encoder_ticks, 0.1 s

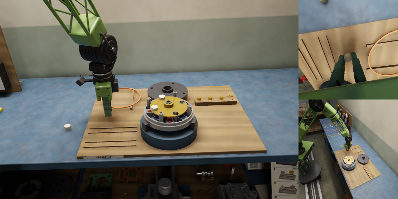R joints -8 35 114 0 31 -120, 766 100 35, 0 0 -100, 78 62 0, 20. Torso joints 577. Base. Camera 218 -441 538, 71 48 -51, 54 -84 -4
1956,2446,3341,2044,2404,680,20,577,0,0,2048

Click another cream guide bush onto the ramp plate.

1976,2418,3328,2045,2446,659,0,577,0,0,2048
